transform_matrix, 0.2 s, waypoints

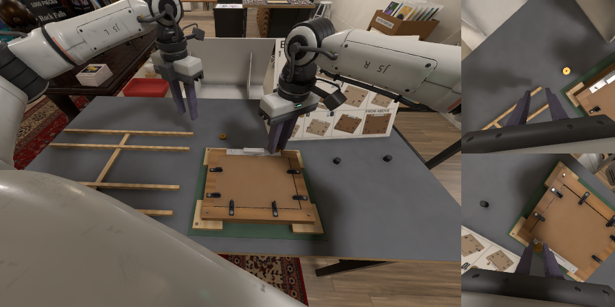R 486 58 65, 0 0 -100, -79 62 0, 24. L 479 350 93, -1 0 -100, -10 -99 0, 40. Base. Camera 139 34 421, 58 28 -77, 44 -90 0
right matrix: -0.619 -0.785 0.003 0.486 -0.785 0.619 0.001 0.058 -0.003 -0.002 -1.000 0.065; gripper: 0.024
left matrix: 0.995 -0.101 -0.005 0.479 -0.101 -0.995 -0.003 0.350 -0.005 0.003 -1.000 0.093; gripper: 0.040
base: 0.000 0.000 0.000

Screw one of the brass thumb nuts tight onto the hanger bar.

right matrix: -0.650 -0.760 0.002 0.486 -0.760 0.650 0.001 0.058 -0.002 -0.001 -1.000 0.062; gripper: 0.008
